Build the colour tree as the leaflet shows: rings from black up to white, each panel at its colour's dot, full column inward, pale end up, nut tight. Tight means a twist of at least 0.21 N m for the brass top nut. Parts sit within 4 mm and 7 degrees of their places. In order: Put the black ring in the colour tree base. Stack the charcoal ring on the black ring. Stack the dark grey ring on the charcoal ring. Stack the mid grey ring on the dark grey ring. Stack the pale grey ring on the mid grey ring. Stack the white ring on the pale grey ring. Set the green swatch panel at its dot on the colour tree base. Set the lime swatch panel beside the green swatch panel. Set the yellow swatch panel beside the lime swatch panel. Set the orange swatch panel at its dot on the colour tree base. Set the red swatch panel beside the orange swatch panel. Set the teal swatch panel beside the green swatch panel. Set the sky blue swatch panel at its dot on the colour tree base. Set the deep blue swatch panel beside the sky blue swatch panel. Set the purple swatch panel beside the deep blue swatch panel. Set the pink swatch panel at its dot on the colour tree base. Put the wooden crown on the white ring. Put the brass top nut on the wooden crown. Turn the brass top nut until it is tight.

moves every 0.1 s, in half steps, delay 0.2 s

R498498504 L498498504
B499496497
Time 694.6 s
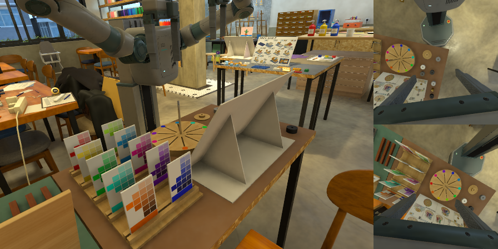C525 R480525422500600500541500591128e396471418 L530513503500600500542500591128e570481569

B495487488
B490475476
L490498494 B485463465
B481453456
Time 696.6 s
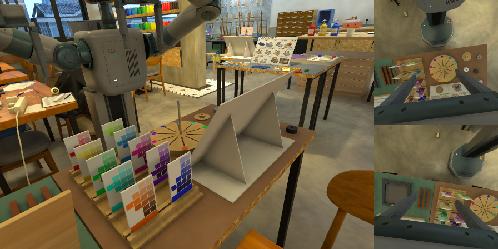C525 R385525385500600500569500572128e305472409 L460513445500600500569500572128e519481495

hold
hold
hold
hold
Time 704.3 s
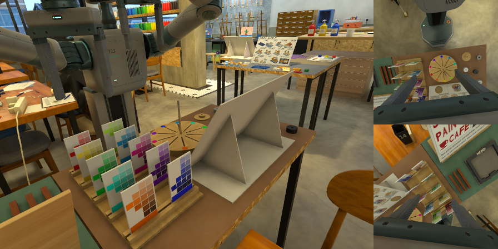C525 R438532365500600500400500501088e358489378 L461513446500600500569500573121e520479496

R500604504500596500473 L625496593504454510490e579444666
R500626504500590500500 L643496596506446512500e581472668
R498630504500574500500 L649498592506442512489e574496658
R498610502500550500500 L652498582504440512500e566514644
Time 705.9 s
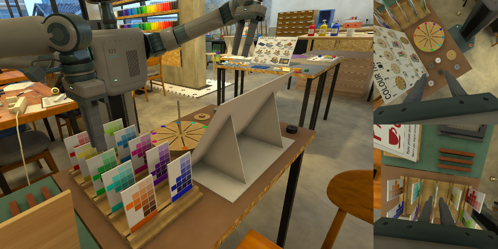C525 R438565365500600500429500570021e353501376 L551532472476597490458499591059e553490561

L654666418492442506500
L644664412492446504500
R498498502 L628662412492450502500
L600648425492460500500
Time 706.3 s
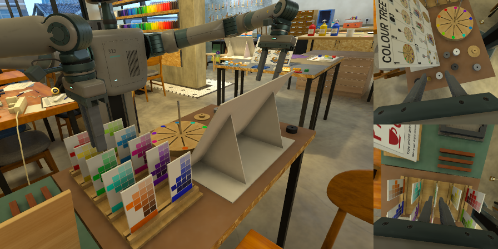C525 R438565365500600500429500570021e353501376 L577559462475594478430498572059e556505553

L572632442494470498500
L543606463496482496500
L521580477496490496500
L508550488
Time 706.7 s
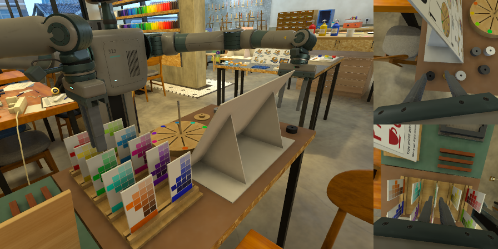C525 R438565365500600500429499570021e353501376 L596584449479593470415498553059e553519535

L500528494
hold
hold
hold
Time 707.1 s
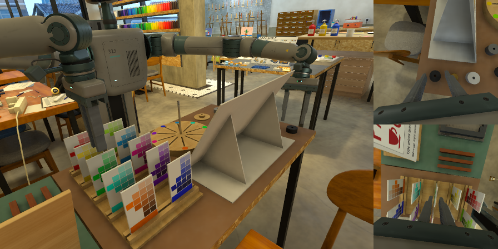C525 R438565365500600500429499570021e353501376 L599594446481593467413500549059e551526530

L498498502
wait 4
R498498502 L496496504
L494496506
hold
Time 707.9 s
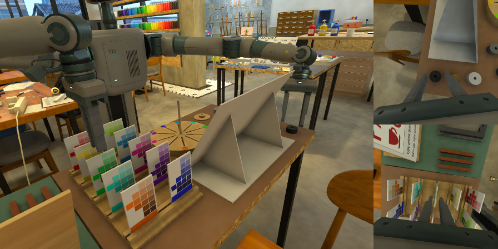C525 R438565365500600500429499570021e353501376 L599595446482593467413500549059e552526530

L496496504
hold
hold
L500498502
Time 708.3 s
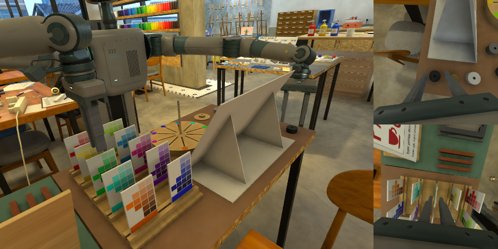C525 R437565365500600500429499570021e353501376 L598595447482593467413500549059e552526531

L502500502
L504506504
L504514504
L502522504
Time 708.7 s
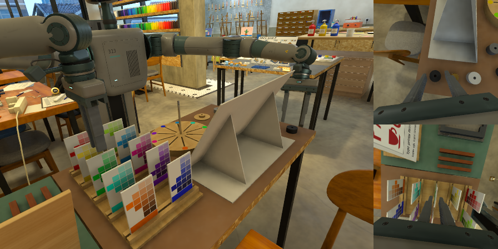C525 R437565365500600500429499570021e353501376 L599595446482593467413500549059e552526530

L500526504
L498526502
L498522504
L498514502
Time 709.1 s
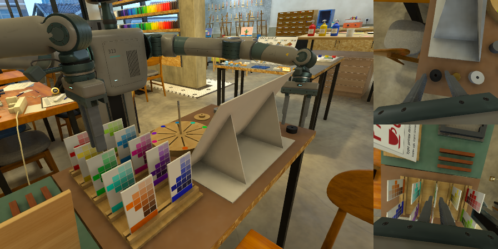C525 R437565365500600500429499570021e353501376 L600599447482593467413500549059e551528529

hold
L496502502
hold
L496500504500500500460
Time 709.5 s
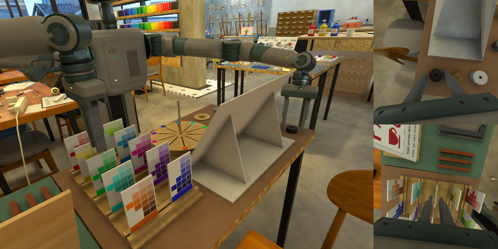C525 R438565365500600500429499570021e353501376 L600601446482593467413500549059e550530528

L498498504500500500460
L498498504500500500460
L496498504500500500490
L496498504500500500490
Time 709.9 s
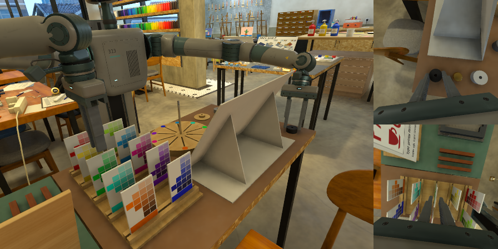C525 R437565365500600500429499570021e353501376 L600602446482593467413500549040e550530528

L496498504500500500490
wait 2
L492490506
L486480512
L471460527e524470563
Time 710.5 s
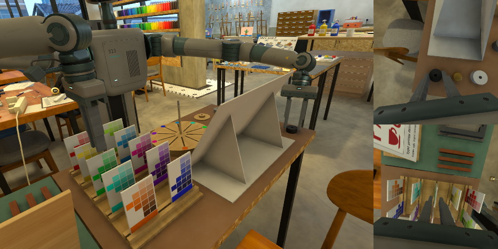C525 R437565365500600500429499570021e353501376 L600602447481593467413500549040e550530528

L457442541
L441424552
L426410562
L410398569
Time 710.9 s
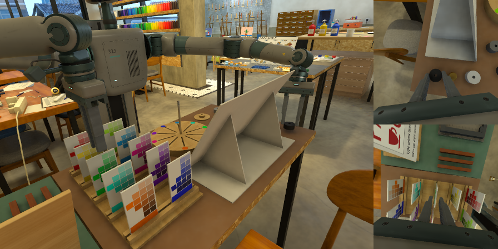C525 R438565365500600500429499570021e353501376 L596597449482593468413501549040e554526538

L394384573
L376366577
L360356576e493428610
R498498500 L350358570
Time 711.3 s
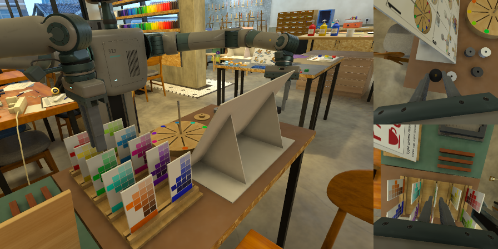C525 R438565365500600500429499570021e353501376 L583581460483593467413501549040e558516559

L347376556
L347410540
L349442524
L350470506e494470500
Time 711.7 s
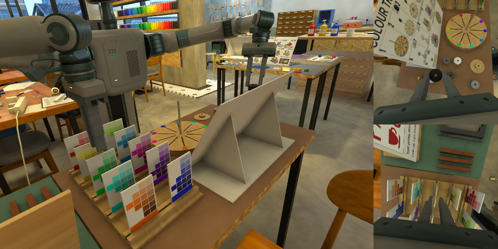C525 R437565365500600500429499570021e353501376 L560559471483593467413502549040e556505577

L352486490
L351492474
L351496458
L352496442
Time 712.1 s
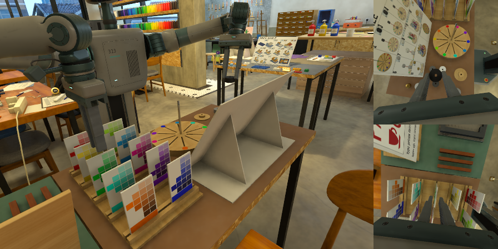C525 R438565365499600500429499570021e353501376 L536552473482593467413501549040e555499579

L354498426e491462380
L358498412e482458360
L363498404e474460351
L377498401e468468355
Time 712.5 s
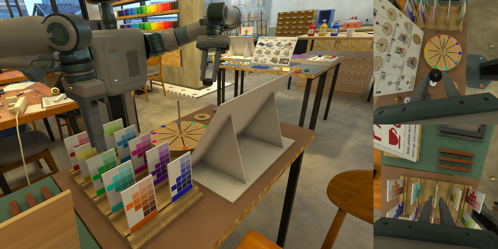C525 R437565365499600500429499570021e353501376 L512552464482593468413500549040e554494565

L395498409e464476369
L422498426
L447500447
L469508471
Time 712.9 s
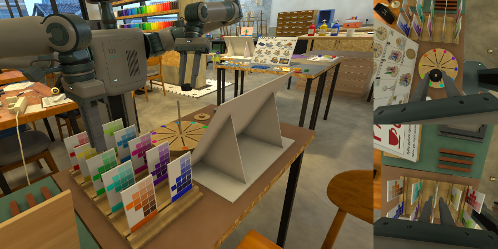C525 R437565365500600500429499570021e353501376 L492552448482593468413500549040e549487542

L486516488
L496524498
L500526502
L500522502
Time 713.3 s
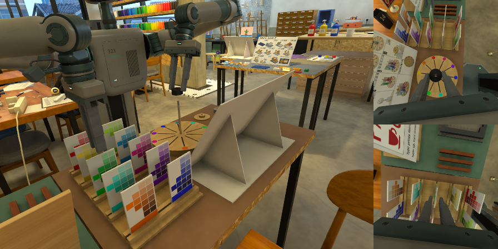C525 R437565365500600500429499570021e353501376 L485553441482593468413500549040e546487532

hold
hold
L500500504
hold
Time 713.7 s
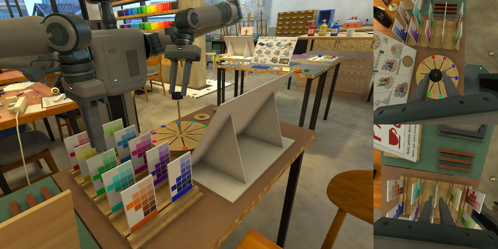C525 R437565365500600500429499570021e353501376 L485557441481593467413500549040e547489532

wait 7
L502498502
hold
hold
hold
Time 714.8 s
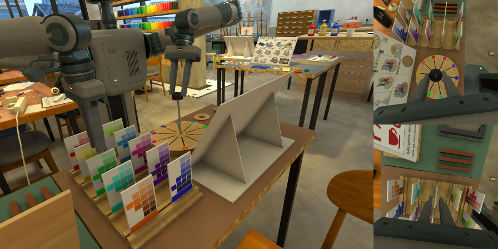C525 R437565365500600500429499570021e353501376 L485557441482593467413500549040e547489532

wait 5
L500500504
L500502502
L500506502
L500510502
L500512502
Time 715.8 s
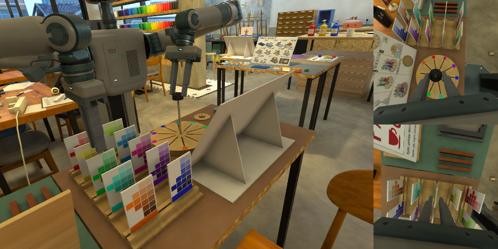C525 R437565365500600500429499570021e353501376 L485558441482593467413500549040e547489532

L500512502
L500512504
L500512504
L500512504
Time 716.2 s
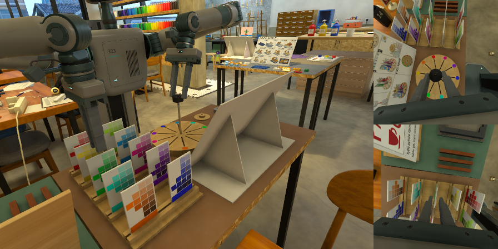C525 R437565365500600500429499570021e353501376 L485560441481593467413500549040e547491531

L500512502
L500512502
L498514504
L498512504
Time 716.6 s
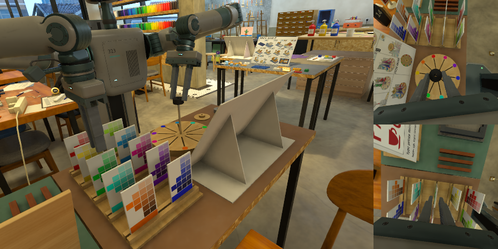C525 R437565365500600500429499570021e353501376 L485562441482593467413500549040e548492531

L500512504
L500498504
L500496502
hold
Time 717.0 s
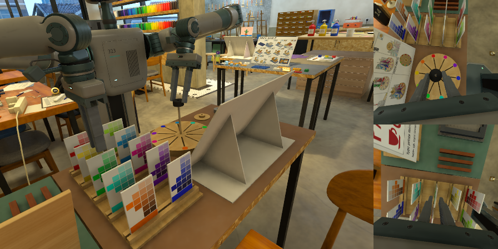C525 R437565365500600500429499570021e353501376 L485564441482593467413500549040e548493531

hold
hold
hold
hold
L500496502
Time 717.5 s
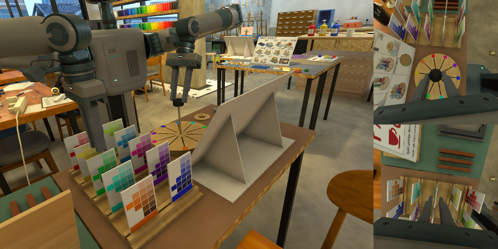C525 R437565365500600500429499570021e353501376 L485564441481593467413500549040e548493531

L500494502
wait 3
L500500502
L500504502
L500506502
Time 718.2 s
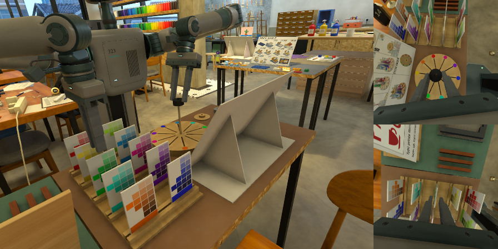C525 R437565365500600500429499570021e353501376 L485563441481593467413500549040e548493531

L500508504
L500508504
hold
hold
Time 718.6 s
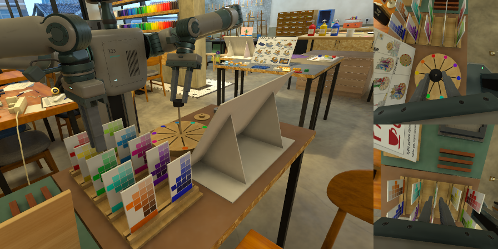C525 R437565365500600500429499570021e353501376 L485564440482593467413500549040e548493531

hold
L498508502
L498522502
L498552502
L500580504
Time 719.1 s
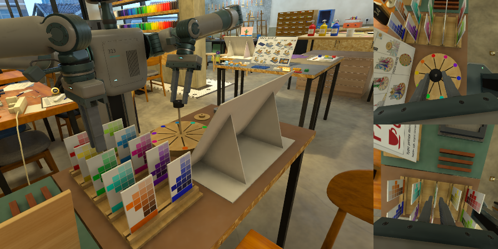C525 R437565365500600500429499570021e353501376 L485565441482593467413500549040e548494531

L500604502e508562484
L500614504
L500606502
L500590504
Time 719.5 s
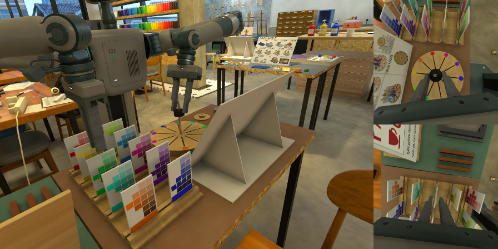C525 R437565365500600500429499570021e353501376 L485576441481593468413500549040e549501529

L500564504
L500540504
hold
L500506502500500500515
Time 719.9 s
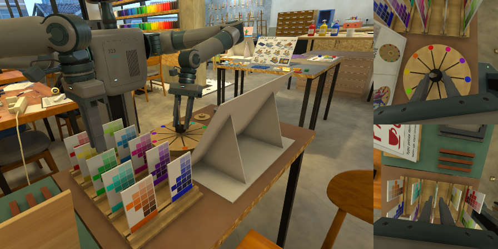C525 R437565365500600500429499570021e353501376 L485592441481593468413500549040e550511527

hold
hold
hold
hold
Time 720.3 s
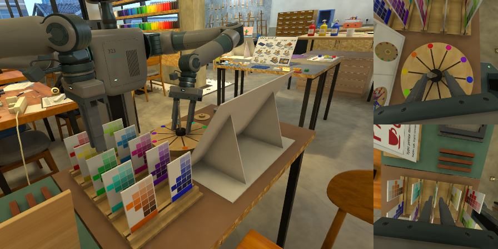C525 R437565365500600500429499570021e353501376 L485595441481593468413500550055e550513527

hold
L502488504
L506476508
L522454517e507470528
L543442529e513460552
L571446548
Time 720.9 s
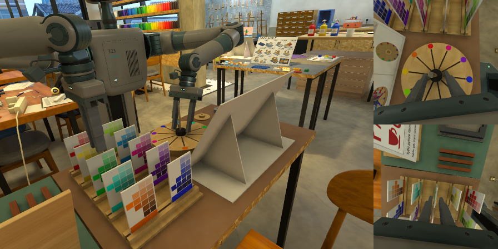C525 R437565365500600500429499570021e353501376 L485594441481593468413500550055e550512527

L598464565
L620482581
L632492588500500500503
L639496592e520514646
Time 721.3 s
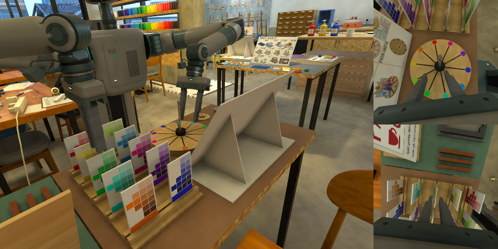C525 R437565365500600500429499570021e353501376 L495586447481593467413500549055e553507539

L641498594e510512636
L641498594
L639498592
L626500585
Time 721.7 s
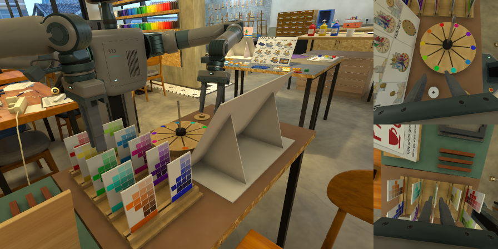C525 R437565365500600500429499570021e353501376 L518585461481593467413500550058e557509563

L612502575
L586514558
L563528542e495512536
L537544527e498514516
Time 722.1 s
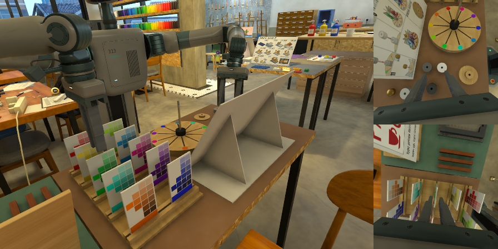C525 R437565365500600500429499570021e353501376 L539585475481593467413500550058e557512582

L518550513
L506544506
L502532504
L500516502
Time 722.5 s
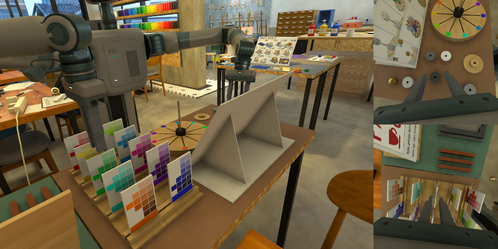C525 R438565365500600500429499570021e353501376 L548591480481593467413500550058e556515587

hold
hold
hold
hold
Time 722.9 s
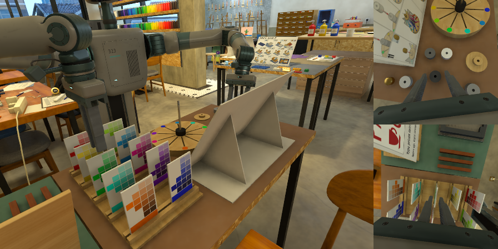C525 R438565365500600500429499570021e353501376 L548595481481593468413500549058e556517586

hold
L496498500
hold
hold
L498498500
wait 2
L502498502
L504500502
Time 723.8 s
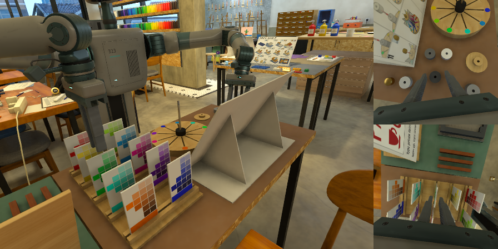C525 R438565365500600500429499570021e353501376 L548595480481593468413500549058e556517586

L506506504
L506514504
L504522504
L502528504
L500528502
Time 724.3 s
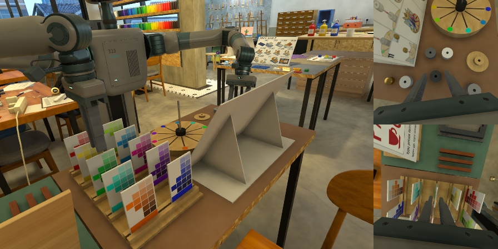C525 R437565365500600500429499570021e353501376 L549596481481593467413500550058e556517586

L500522502
L500514500
hold
L498504502
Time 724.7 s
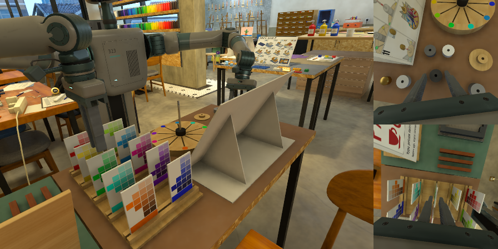C525 R438565365500600500429499570021e353501376 L549601481481593468413500549058e556519586

hold
L498500502500500500460
L498498500500500500460
L498498500500500500460
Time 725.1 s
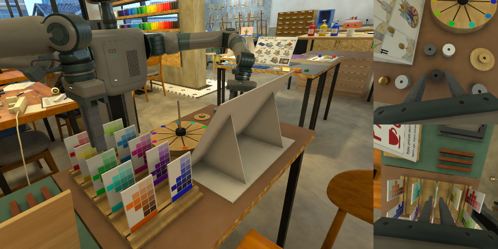C525 R438565365500600500429499570021e353501376 L549602481481593468413500549058e556520586

L498498500500500500490
L500498502500500500490
L500498502500500500490
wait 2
L494490498
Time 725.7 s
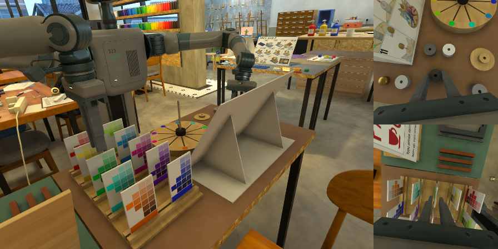C525 R438565365500600500429499570021e353501376 L549602481481593468413500549040e556520586

L486478494
L465450481
L443420466
L412386446e505444450
L388364431e504428426
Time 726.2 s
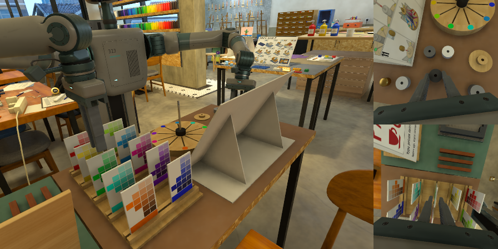C525 R438565365499600500429499570021e353501376 L547599480481593468413500549040e556519585

L372350420e499412406
L362346416e491404388
L358354414e483402380
L356368414
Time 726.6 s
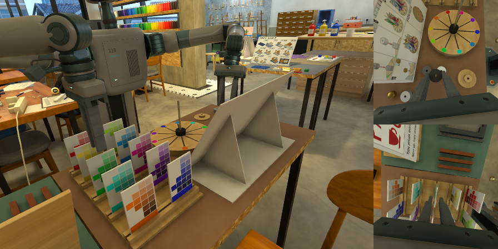C525 R438565365499600500429499570021e353500376 L532579469482593467413500549040e557508575

L358400414
L362432416
L374464423e463454377
L390482433e463464393
